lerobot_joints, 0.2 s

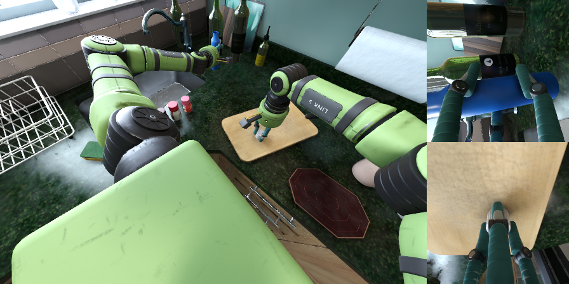R joints 96 -22 -102 60 -78 80 -119, 416 189 950, 0 0 -100, 32 -95 0, 29. L joints 52 90 -72 97 -2 -37 -137, 545 626 1028, 82 50 -28, 6 -55 -83, 53. Torso joints 742. Camera 91 55 1395, 31 41 -86, 80 -60 0
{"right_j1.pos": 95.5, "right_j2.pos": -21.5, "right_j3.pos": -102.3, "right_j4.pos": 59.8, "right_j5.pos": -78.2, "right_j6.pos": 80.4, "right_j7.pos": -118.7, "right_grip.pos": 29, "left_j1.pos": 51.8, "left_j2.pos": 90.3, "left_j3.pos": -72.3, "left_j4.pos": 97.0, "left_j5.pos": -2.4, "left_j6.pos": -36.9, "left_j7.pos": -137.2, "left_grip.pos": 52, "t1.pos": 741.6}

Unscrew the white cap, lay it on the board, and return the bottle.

{"right_j1.pos": 94.8, "right_j2.pos": -21.7, "right_j3.pos": -102.8, "right_j4.pos": 59.6, "right_j5.pos": -78.6, "right_j6.pos": 79.9, "right_j7.pos": -118.8, "right_grip.pos": 0, "left_j1.pos": 51.8, "left_j2.pos": 88.3, "left_j3.pos": -71.1, "left_j4.pos": 83.7, "left_j5.pos": -0.9, "left_j6.pos": -27.2, "left_j7.pos": -139.0, "left_grip.pos": 44, "t1.pos": 741.6}
